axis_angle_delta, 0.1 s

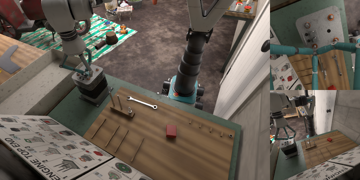R 534 -468 185, -1 -2 -100, -52 85 -2, 10, tips 0 -12 166, 10 5 166, -10 5 166. Base. Camera 905 -74 662, -57 -25 -78, -32 94 -7

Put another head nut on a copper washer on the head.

position: 0.0 0.0 -0.2; rotation: -0.23 -0.64 -0.73 0.2; gripper: 0.0; thumb: 0.0 0.1 0.0; index: -0.3 -0.1 -0.1; middle: 0.3 -0.1 -0.1
base: 0.0 0.0 0.0
